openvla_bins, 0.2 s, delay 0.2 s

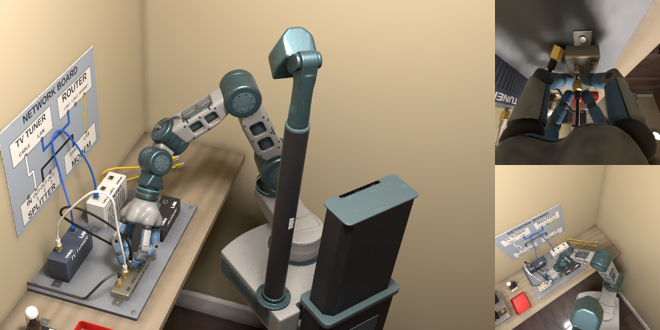R -301 242 1706, -24 97 4, 53 17 -83, 27, tips 0 -23 157, 23 0 157, 0 23 158, -23 0 158. Base. Camera 1312, 7 -79 -61

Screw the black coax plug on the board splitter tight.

128 128 128 127 134 133 20 128 131 128 126 128 128 128 126 128 131 128 128 128 128 128
